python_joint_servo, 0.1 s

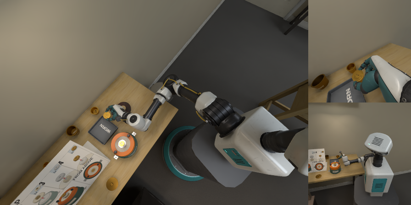R joints -15 56 113 -11 -85 159, 407 -576 939, 74 -35 -58, -43 -90 0, 21, tips 14 23 124, 15 73 125, 6 45 63, -10 42 56, -22 42 51. Torso joints 326. Base. Camera 351 -229 1792, -24 -26 -94, -77 63 2
arm.servo_j([-0.262, 0.970, 1.966, -0.192, -1.486, 2.778])
arm.gripper.move(0.021)
arm.move_thumb(0.014, 0.023, 0.124)
arm.move_index(0.015, 0.073, 0.125)
arm.move_middle(0.006, 0.045, 0.063)
arm.move_ring(-0.010, 0.042, 0.056)
arm.move_little(-0.022, 0.042, 0.051)
torso.move(0.326)
base.move(0.000, 0.000, 0.000)

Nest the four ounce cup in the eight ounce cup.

arm.servo_j([-0.205, 1.022, 1.800, -0.127, -1.313, 2.752])
arm.gripper.move(0.006)
arm.move_thumb(0.016, 0.037, 0.122)
arm.move_index(0.017, 0.058, 0.122)
arm.move_middle(0.006, 0.044, 0.063)
arm.move_ring(-0.011, 0.042, 0.056)
arm.move_little(-0.021, 0.042, 0.051)
